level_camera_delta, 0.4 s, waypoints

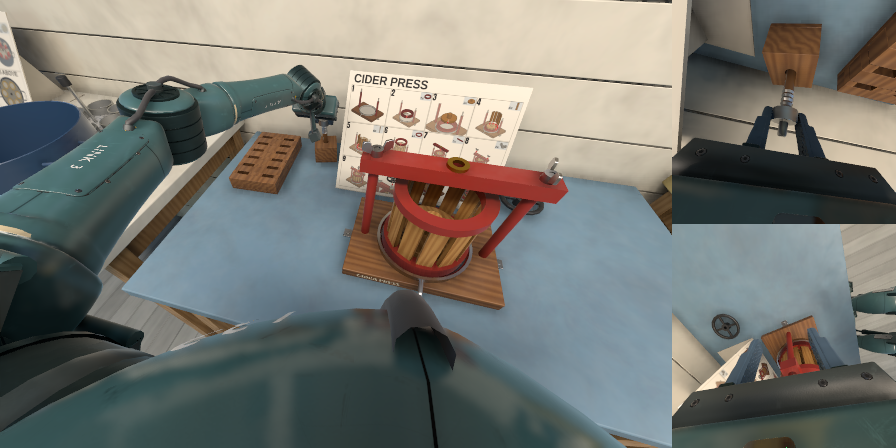R 447 184 234, -1 100 0, -42 -1 -91, 64. L -35 371 703, 17 71 68, -97 1 23, 33. Base. Head 14 51. Camera 1220, 0 77 63, 100 0 0

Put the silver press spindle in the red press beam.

R500500499 L506400481500499500467 B500500500 E500500
